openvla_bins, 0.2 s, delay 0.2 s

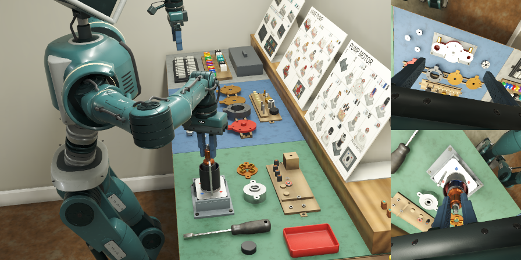R 35 63 1400, 8 89 45, -90 -13 42, 19. L -67 -325 1868, 8 89 45, -15 -43 89, 110. Base. Camera 845, -8 -89 -45

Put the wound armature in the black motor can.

128 133 131 128 128 128 31 128 128 128 128 128 128 255 128 128 128
